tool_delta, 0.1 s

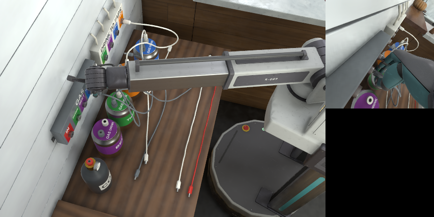R -253 1089 693, -24 96 -12, 18 17 97, 15, tips 12 31 122, 23 62 123, 6 61 123, -8 28 65, -17 31 56. Base. Camera 2155, 0 87 49, 100 0 0

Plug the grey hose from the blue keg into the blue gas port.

R487499500499500506502t500498499i500502500m500502500r500500499l501500501 B500500500
